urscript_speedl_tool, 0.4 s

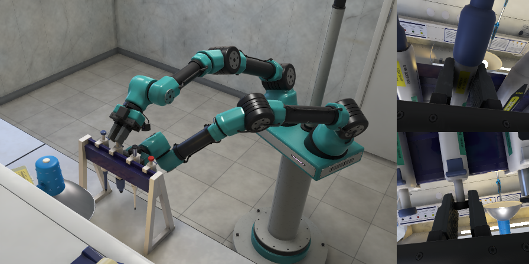R -230 779 1069, -41 57 -71, 86 0 -51, 18. L -227 917 1072, -58 0 -82, 82 -1 -58, 24. Camera 1118, 2 57 82, 100 -4 0

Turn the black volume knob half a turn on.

speedl(in_tool([-0.001, 0.003, 0.001, -0.15, -0.01, -0.11]), a=5) # right
rq_move(255) # right
speedl(in_tool([0.000, 0.000, 0.000, 0.00, 0.00, 0.00]), a=5) # left
rq_move(255) # left
